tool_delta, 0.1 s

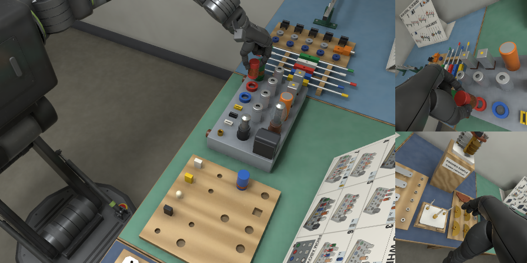R -328 559 101, 0 100 0, 72 0 -70, 96, tips 15 -12 123, 21 106 124, 4 106 125, -13 107 122, -28 104 102. L 162 671 811, 0 100 0, -98 0 -21, 13, tips 17 -26 124, 15 -64 125, 7 -45 63, -10 -43 56, -22 -42 51. Base. Camera 807, 0 77 64, 100 1 0

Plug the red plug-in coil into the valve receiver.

R500500500500500500500 L496497515500500500487t501477493i504521492m500500500r500500500l500500500
